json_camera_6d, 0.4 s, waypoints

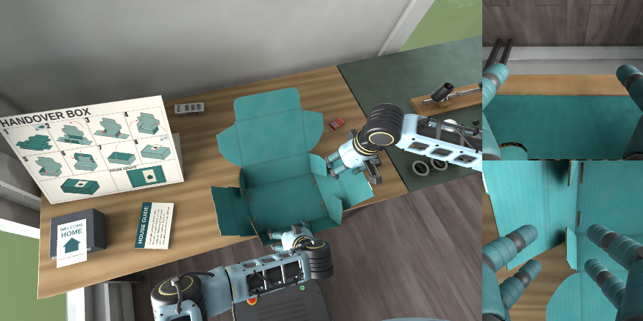R 286 21 733, -2 42 91, -96 23 -12, 41, tips 19 -29 131, 19 29 131, -19 29 131, -19 -29 131. L 142 220 804, -13 0 99, -97 22 -12, 93, tips 18 54 131, 19 -55 131, -19 -55 131, -19 55 131. Base. Camera 1607, 2 -42 -91
{"right": {"position": [0.286, 0.021, 0.733], "rotation": [0.262, 0.879, -0.398, -0.965, 0.231, -0.125], "gripper": 0.041, "thumb": [0.019, -0.029, 0.131], "index": [0.019, 0.029, 0.131], "middle": [-0.019, 0.029, 0.131], "ring": [-0.019, -0.029, 0.131]}, "left": {"position": [0.142, 0.220, 0.804], "rotation": [0.222, 0.975, 0.030, -0.967, 0.224, -0.123], "gripper": 0.093, "thumb": [0.018, 0.054, 0.131], "index": [0.019, -0.055, 0.131], "middle": [-0.019, -0.055, 0.131], "ring": [-0.019, 0.055, 0.131]}, "base": [0.000, 0.000, 0.000]}

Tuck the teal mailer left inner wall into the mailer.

{"right": {"position": [0.263, 0.029, 0.792], "rotation": [0.262, 0.879, -0.399, -0.965, 0.231, -0.125], "gripper": 0.042, "thumb": [0.019, -0.029, 0.131], "index": [0.019, 0.029, 0.131], "middle": [-0.019, 0.029, 0.131], "ring": [-0.019, -0.029, 0.132]}, "left": {"position": [0.138, 0.215, 0.807], "rotation": [0.255, 0.900, -0.354, -0.966, 0.224, -0.126], "gripper": 0.093, "thumb": [0.018, 0.054, 0.131], "index": [0.019, -0.054, 0.131], "middle": [-0.019, -0.054, 0.131], "ring": [-0.019, 0.055, 0.131]}, "base": [0.000, 0.000, -0.001]}
